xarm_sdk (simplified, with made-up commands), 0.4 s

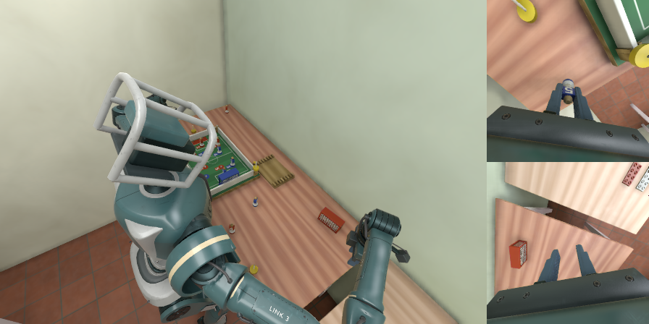R 461 -388 209, 1 0 -100, -84 -54 -1, 32. L 227 744 71, 0 0 -100, -77 -64 0, 21. Base. Camera 8 -433 925, 38 58 -72, 84 -54 1
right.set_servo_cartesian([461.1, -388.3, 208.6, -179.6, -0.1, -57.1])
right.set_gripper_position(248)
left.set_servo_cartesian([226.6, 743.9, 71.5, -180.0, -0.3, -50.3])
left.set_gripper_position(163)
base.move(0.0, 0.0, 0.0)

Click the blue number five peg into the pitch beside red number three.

right.set_servo_cartesian([461.2, -388.2, 208.4, -179.6, -0.1, -57.1])
left.set_servo_cartesian([262.7, 661.3, 112.5, -179.9, -0.6, -34.9])
left.set_gripper_position(0)
base.move(0.0, 0.1, 0.0)
